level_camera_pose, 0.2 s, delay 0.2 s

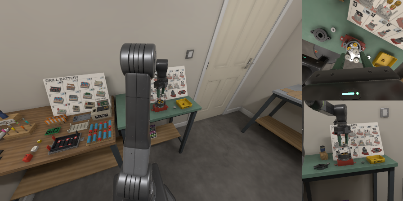R 73 427 659, 0 100 0, 66 0 75, 48. Base. Camera 1427, 0 59 80, 100 0 0
R518607415500600500566500575048 B500500500

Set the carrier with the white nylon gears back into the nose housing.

R518609415500600500566500575045
